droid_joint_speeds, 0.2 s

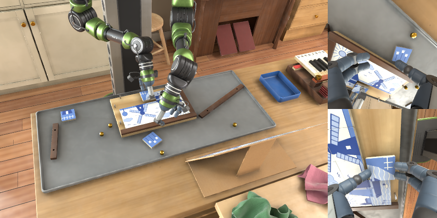R joints -35 -13 109 -24 -64 -140, 397 -52 800, 0 0 -100, -100 1 0, 45, tips 0 -31 129, 12 31 131, -12 31 131. L joints -21 24 74 26 -67 136, 609 -32 852, 0 1 -100, 47 -88 -1, 51, tips 0 35 132, 12 -33 132, -12 -33 132. Torso joints 657. Base. Camera 1275 -333 1704, -63 26 -73, 35 94 4

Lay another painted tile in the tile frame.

[-0.03, 0.00, -0.07, -0.02, 0.08, 0.07, 0.76, 0.000, 0.000, 0.000, 0.000, 0.000, 0.000, 0.000, 0.000, 0.000, 0.00, 0.00, 0.00, 0.00, 0.00, 0.00, 0.60, 0.000, 0.000, 0.000, 0.000, 0.000, 0.000, 0.000, 0.000, 0.000, 0.000, 0.000, 0.000, 0.00]
